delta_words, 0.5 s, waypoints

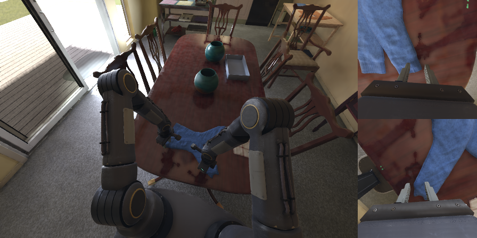R 145 798 297, 2 100 3, 56 -4 83, 38. L -75 798 445, 2 100 3, -56 4 -83, 38. Base. Camera 1577, 0 78 63, 100 0 0

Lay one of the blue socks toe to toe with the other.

R down 34 away 2 tipaway 0 L down 34 away 4 tipaway 0 B500500500
